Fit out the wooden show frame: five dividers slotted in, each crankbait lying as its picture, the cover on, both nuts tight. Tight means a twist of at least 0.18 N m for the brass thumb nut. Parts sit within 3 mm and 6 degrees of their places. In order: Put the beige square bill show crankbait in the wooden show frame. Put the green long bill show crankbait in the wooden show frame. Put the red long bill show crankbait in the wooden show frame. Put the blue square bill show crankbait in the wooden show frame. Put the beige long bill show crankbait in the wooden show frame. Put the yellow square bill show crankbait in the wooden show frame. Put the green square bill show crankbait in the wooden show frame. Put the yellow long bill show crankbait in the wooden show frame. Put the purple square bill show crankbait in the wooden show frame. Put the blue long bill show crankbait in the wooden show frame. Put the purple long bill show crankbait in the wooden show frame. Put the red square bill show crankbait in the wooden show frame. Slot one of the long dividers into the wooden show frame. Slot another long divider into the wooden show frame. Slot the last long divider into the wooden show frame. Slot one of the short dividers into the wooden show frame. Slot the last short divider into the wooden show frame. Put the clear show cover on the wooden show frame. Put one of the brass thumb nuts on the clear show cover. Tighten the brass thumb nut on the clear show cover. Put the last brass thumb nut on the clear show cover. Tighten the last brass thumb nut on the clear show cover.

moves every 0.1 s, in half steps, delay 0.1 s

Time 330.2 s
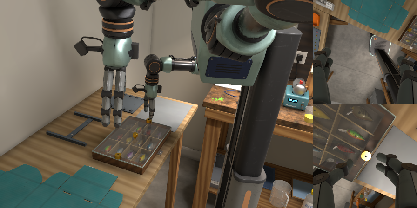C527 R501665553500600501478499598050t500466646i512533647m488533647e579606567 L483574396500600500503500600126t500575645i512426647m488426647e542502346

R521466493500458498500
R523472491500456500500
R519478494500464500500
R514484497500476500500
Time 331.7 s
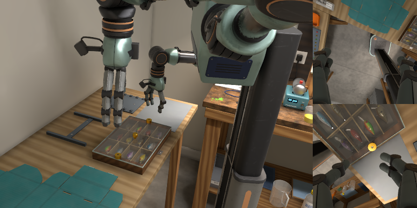C527 R506657551500600500443500582060t500461645i512538646m488538647e582600575 L483574397500600500503500600126t500575645i512426647m488426647e542502346

done
